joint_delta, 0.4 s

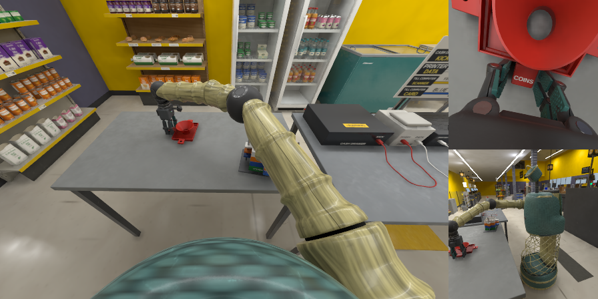R joints 100 -13 67 47 115 79 -28, 854 306 24, 0 0 -100, -100 10 0, 55. Torso joints 516. Base. Head -1 45. Camera 132 -1 567, 71 -1 -71, -1 -100 0

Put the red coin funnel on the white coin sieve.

R500500500500500500500460 B500500500 E501500
